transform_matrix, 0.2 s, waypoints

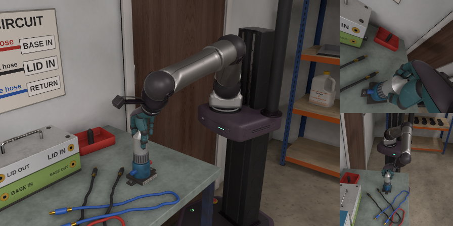R 585 197 128, 0 0 -100, -15 -99 0, 35, tips 16 23 124, 21 73 126, 3 72 125, -13 67 121, -28 69 110. Base. Camera 1002 992 582, -51 -78 -37, -84 55 0
matrix: 0.989 -0.150 0.000 0.585 -0.150 -0.989 -0.002 0.197 0.000 0.002 -1.000 0.128; gripper: 0.035; thumb: 0.016 0.023 0.124; index: 0.021 0.073 0.126; middle: 0.003 0.072 0.125; ring: -0.013 0.067 0.121; little: -0.028 0.069 0.110
base: 0.000 0.000 0.000

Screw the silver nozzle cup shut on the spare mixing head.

matrix: 0.993 -0.115 -0.001 0.585 -0.115 -0.993 -0.003 0.197 0.000 0.003 -1.000 0.129; gripper: 0.020; thumb: 0.017 0.035 0.122; index: 0.021 0.065 0.125; middle: 0.003 0.068 0.124
